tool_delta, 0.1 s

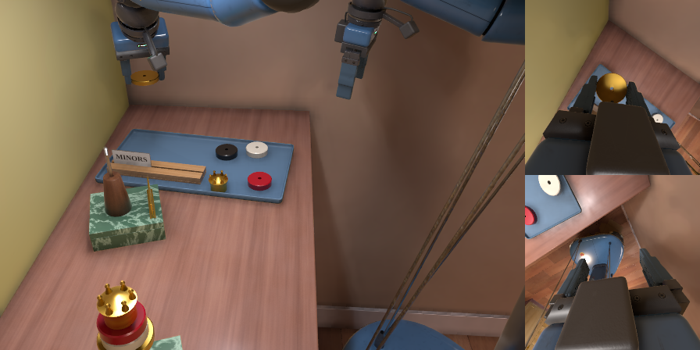R 181 415 901, -8 100 3, 38 0 93, 94. L -231 398 893, -14 88 45, 95 0 31, 54. Camera 561, 0 58 81, 100 -1 0

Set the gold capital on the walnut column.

R500500499 L500500499500500500488
